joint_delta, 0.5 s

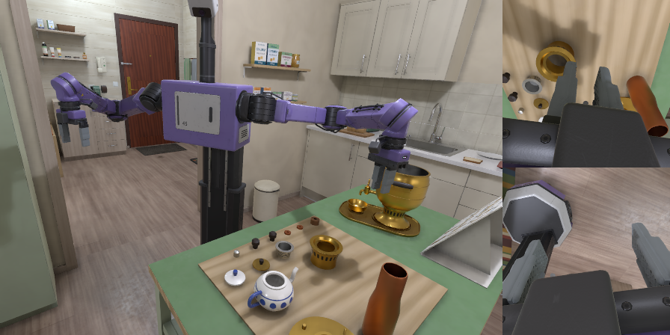R joints 142 115 55 132 -35 -150 83, 318 -432 285, 0 0 -100, 0 -100 0, 94. L joints 99 125 93 98 -50 -125 153, 212 677 285, 0 0 -100, 69 72 0, 22. Torso joints 839. Base. Camera 1024 550 578, -89 -31 -34, -35 93 6

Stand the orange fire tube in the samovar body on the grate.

R502497497499498503500500 L501501499500499501498500 B499500382
